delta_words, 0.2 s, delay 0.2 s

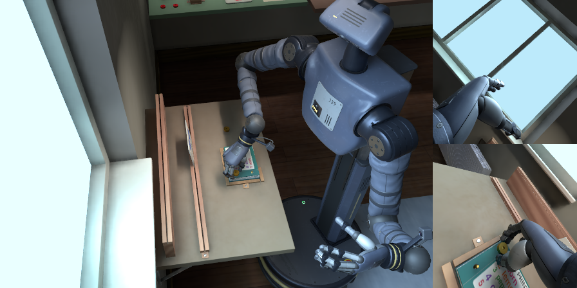R 55 1268 956, -1 100 2, -75 1 -66, 32, tips 15 23 124, 24 70 125, 7 70 125, -10 41 65, -21 40 59. L 262 869 463, -81 -13 58, 54 26 80, 96, tips 15 12 123, 21 -106 124, 4 -106 125, -13 -107 122, -28 -104 102. Camera 1313, -1 75 66, 100 2 0

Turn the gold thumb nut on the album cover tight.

R away 1 ccw 42 tipright 1 open 1t500501500i501500500m500500500r500499501l500499501 L right 0
